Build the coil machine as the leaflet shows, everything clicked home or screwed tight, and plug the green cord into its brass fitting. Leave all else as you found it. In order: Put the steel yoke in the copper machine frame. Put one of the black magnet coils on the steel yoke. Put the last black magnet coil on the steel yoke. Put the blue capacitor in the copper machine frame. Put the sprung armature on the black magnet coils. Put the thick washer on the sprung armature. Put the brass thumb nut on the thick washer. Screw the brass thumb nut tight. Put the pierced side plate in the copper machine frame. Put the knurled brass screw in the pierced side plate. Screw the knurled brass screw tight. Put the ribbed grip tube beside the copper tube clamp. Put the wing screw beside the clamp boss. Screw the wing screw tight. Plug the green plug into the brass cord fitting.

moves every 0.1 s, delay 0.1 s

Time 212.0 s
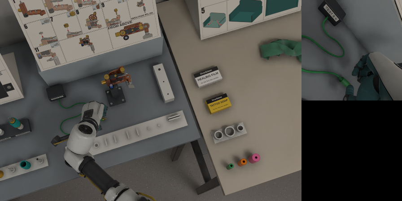C572 R456826337529596506480500598012t517528607i517566608m507543574r490540566l478539560e498763251

R500513499
R500516499
R500513499
R500507499
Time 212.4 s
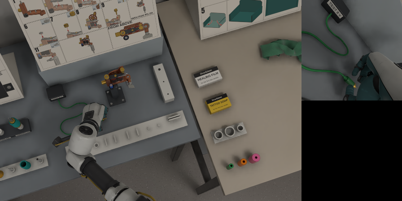C572 R456831338529595506480500598012t517528607i517566608m507543574r490540566l478539560e497762253

R500502498
hold
Rt500505500i500496501
hold
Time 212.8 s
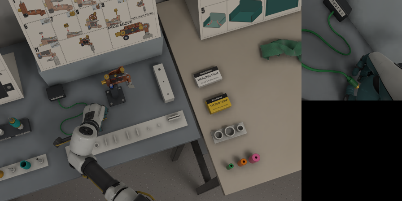C572 R456832338529596507480499598011t517529607i517566607m507543574r490540566l478539560e497761253

Ri500495501
Ri500495500
Ri500495500
Rt500501500i500495500
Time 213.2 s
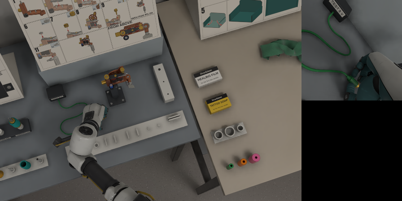C572 R455832338529596507480499598003t517533607i518560607m507543574r490540566l478539560e497761253

R501501497t500499499i500499500
Rt501503498i501497498m500500498r500500498l501500498
Rt501507496i501494496m500500497r500500497
Rt501509496i501492496m500500497l501501497
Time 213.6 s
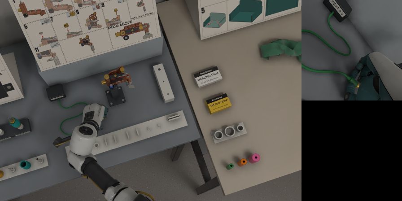C572 R455832338529596507480499598002t517534606i519558607m507543573r490540565l479539559e497761253

Ri502491496m500500497r500500497l501500497
Rt501508497m500500497r500500497
Rm500500497l500500498
Ri501491496m500500497r500500497l500500498
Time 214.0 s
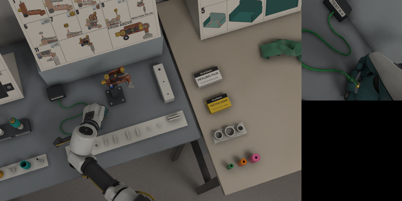C572 R455832338529596507480499598001t518535605i519558607m507544569r491540562l479539555e497761253

Rm500500497l500500498
hold
Rm500500497r499501497l500501498
R501497497
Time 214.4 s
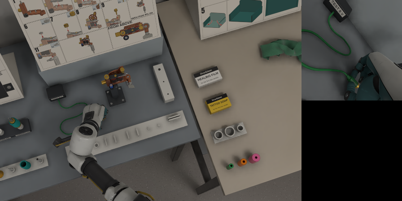C572 R455832338529596507480499598001t518535605i519558607m507544566r491540559l479539553e497761253

R501490498
R500482499501500500500t500507497i501492496m500501498r500501499l500501499
R499474501505499501500t500503499i501495498
R498472501510499503500t500502499i501496498m500501499r500501499l500501499
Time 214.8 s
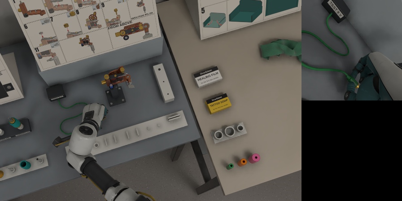C572 R455828338528596507480498598001t518535606i518558608m507544563r490541557l478541552e499763251

R497473503515499504500r500501499
R496473505518498505500t501504498i501495497
R496474506519498505500t501505498i501494496
R496475506519498505500t501506497i501493496r500501500
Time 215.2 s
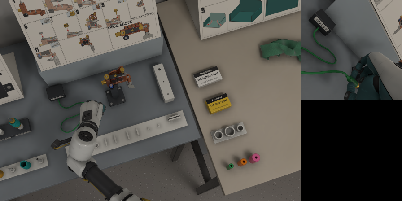C572 R454818341523593527478477595002t518534606i519557608m507545563r490542556l478541551e503768246

R496476507519498505500t500507497i501492496
R496475508519498505500t501508496i502491495
R496476508519498505500
R496477508519498505500t501510496i502490494
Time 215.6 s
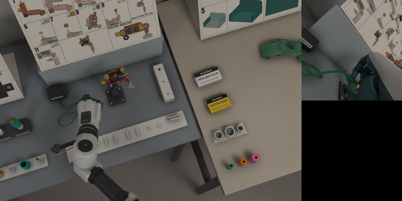C572 R452808345516585551479453585002t518535605i519557608m507545563r490543556l478541551e507770244

R497477508520498505500
R498477509520498505500t500508497i500491495
R499477510519497505500t501509497
R500479510518497505500t501509496i502490494
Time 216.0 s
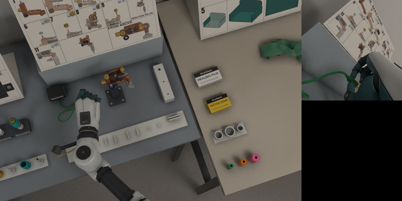C572 R450799349509569572480431569001t518535606i518557608m507545563r490543556l478541551e511771246

R500480510517498505500t501506498i502492496
R501482509516499505500t500505498i501493496
R502484508513499504500t500503499i500495497
R505488506509498503500
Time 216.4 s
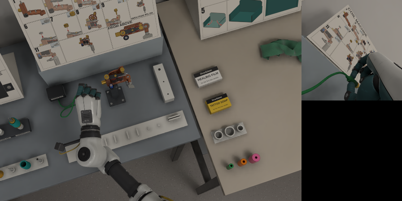C572 R450791354503552586484416552002t517534606i518557608m507545563r490543556l478541551e513769251

R509492505506499501500t501504499
R510494504504499501500
hold
hold
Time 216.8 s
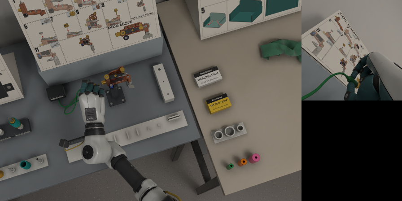C572 R453789357501545589485412544002t518534607i518557608m507545563r490543556l478541551e516769253

hold
hold
R502498499500499501500
R504497499500498502500
R505497500
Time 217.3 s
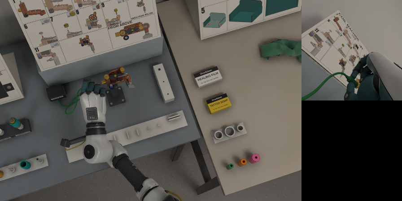C572 R454789357499545589485412544002t518534607i518557608m507545563r490543556l478541551e517770253

R505497500
R504498500
R504499500
hold
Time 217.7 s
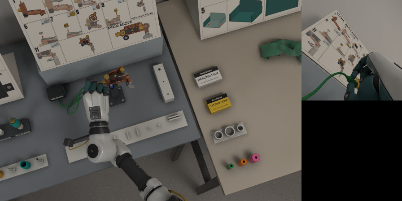C572 R455788357498545589486411544002t518534607i518557608m507545563r490543556l478541551e519770253

Rt500505498i501494496
R502498499t500506498i501493496
Rt500507497
Rt501508497i502492495
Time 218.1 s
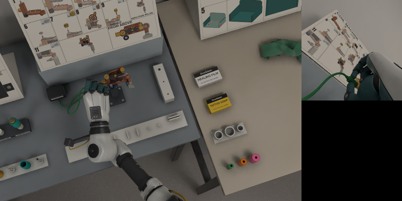C572 R455788357498545589486411544002t518534606i518557608m507545563r490543556l478541551e519770253

Rt501509496i502491494
Rt501512494i502488492
R501499499t501513494i502487492
R502499499t500511496i500489493
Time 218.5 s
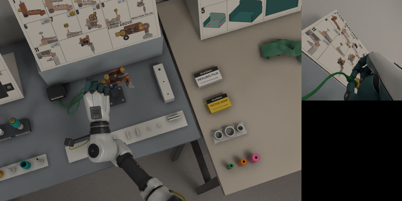C572 R456789357498545589486412544001t518534606i523556607m507545563r490543556l478541551e519770253

R503497500t501512495i498489493
R506497501i500488492
R508498501500500500500t502513494
R510499501
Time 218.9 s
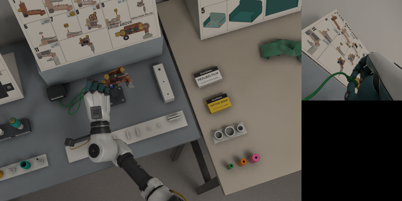C572 R456788358498545589486411544001t518535606i518556608m507545563r490543556l478541551e520770253

R511498501
R511499501
hold
hold
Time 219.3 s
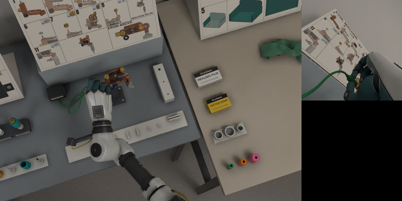C572 R458788358498545589485412544001t519535606i518557608m507545563r490543556l478541551e522770253

Rt500512495
hold
R506499500
hold
Rt500509497i502490494
R503499499t500503499i501496498
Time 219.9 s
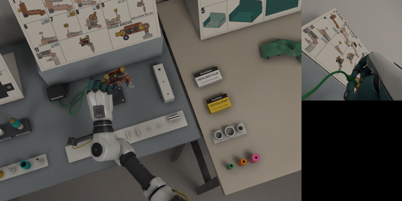C572 R458788358498545589485412544001t519535606i518557608m507545563r490543556l478541551e522770253

R501499498t500499500i500501500
Rt500496501i500503500
R501498497t500495501i499505500
R500495491t498492499i498511499m500499505r500498503l500500503
